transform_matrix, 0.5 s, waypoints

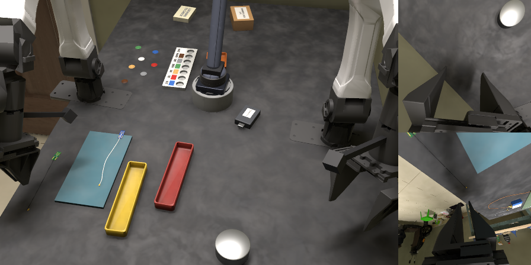R 395 -268 69, 47 -7 -88, 26 96 6, 18. L 359 309 129, 29 -3 -96, -73 -65 -20, 75. Camera 813 191 688, -69 -19 -69, -26 96 0
right matrix: -0.844 0.258 0.470 0.395 0.257 0.964 -0.068 -0.268 -0.471 0.063 -0.880 0.069; gripper: 0.018
left matrix: 0.616 -0.733 0.289 0.359 -0.759 -0.650 -0.033 0.309 0.212 -0.199 -0.957 0.129; gripper: 0.075

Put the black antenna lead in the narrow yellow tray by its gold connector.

right matrix: -0.862 0.124 0.492 0.409 0.111 0.992 -0.056 -0.266 -0.495 0.007 -0.869 0.037
